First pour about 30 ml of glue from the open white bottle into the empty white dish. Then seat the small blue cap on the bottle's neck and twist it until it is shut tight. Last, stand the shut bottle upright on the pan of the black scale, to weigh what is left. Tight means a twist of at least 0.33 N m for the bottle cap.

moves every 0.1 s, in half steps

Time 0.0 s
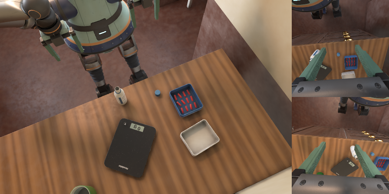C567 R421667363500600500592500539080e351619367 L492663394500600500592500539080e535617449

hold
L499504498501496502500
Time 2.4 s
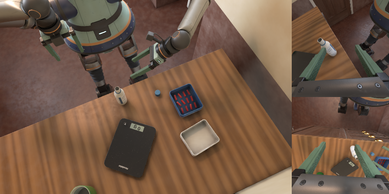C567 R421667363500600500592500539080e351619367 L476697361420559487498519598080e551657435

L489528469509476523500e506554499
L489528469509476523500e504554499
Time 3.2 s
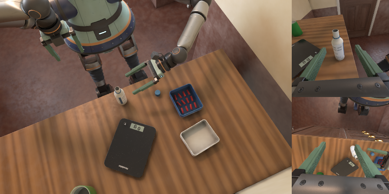C567 R421667363500600500592500539080e351619367 L472708349413535464462500593080e552678436

hold
hold
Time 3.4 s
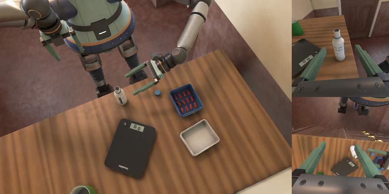C567 R421667363500600500592500539080e351619367 L472708348413534464461500592080e552679436

L498504500500500500500
L489512493
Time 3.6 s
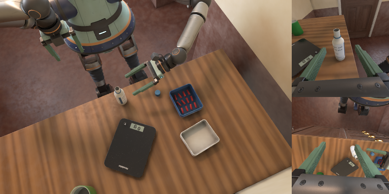C567 R421667363500600500592500539080e351619367 L472708348413534464461500592080e552679435

L477522484500500500493e488526481
L459532474
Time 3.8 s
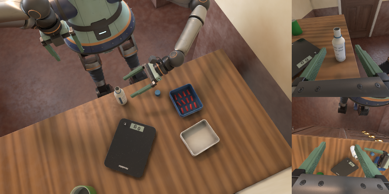C567 R421667363500600500592500539080e351619367 L468711346413534464461500592080e551682433

L446538466
L446534470
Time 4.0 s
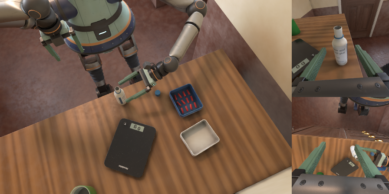C567 R421667363500600500592500539080e351619367 L462715342413534464462500592080e548685428

L446526476
L461516484
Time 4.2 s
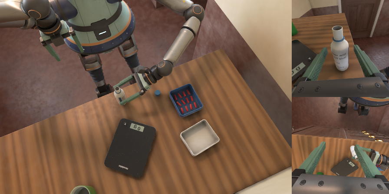C567 R421667363500600500592500539080e351619367 L456718340413534464462500592073e545687424

L476510488500498500493
L489506495
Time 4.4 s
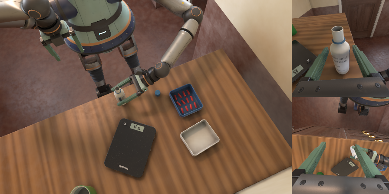C567 R421667363500600500592500539080e351619367 L454719339413534464461500592066e543688422

L496500499500500500493
hold
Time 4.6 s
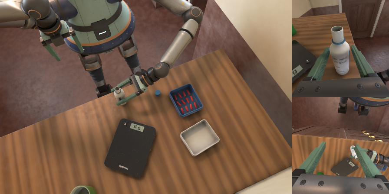C567 R421667363500600500592500539080e351619367 L454719339413534464461500592059e543688421

L502498500500500500493
L502500500
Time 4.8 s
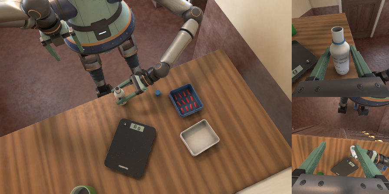C567 R421667363500600500592500539080e351619367 L454719339413534464461500592052e543688421

L500500500500500500493
hold
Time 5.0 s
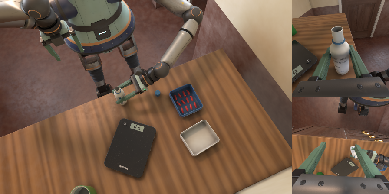C567 R421667363500600500592500539080e351619367 L454719339413534464461500592045e543688421

L500500500500500500493
hold
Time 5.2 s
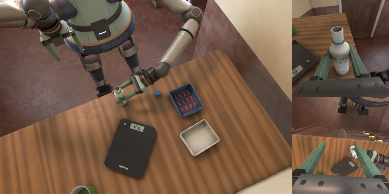C567 R421667363500600500592500539080e351619367 L454719339413534464461500592042e543688421

L500500500500500500493
hold
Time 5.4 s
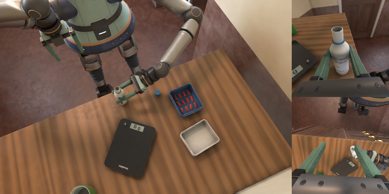C567 R421667363500600500592500539080e351619367 L454719339413534464461500592041e543688421

L500500500500500500493
L500500500500500500504
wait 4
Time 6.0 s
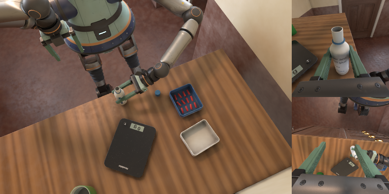C567 R421667363500600500592500539080e351619367 L454719339413534464461500592041e543688421

L502480499
L507458498498498500500
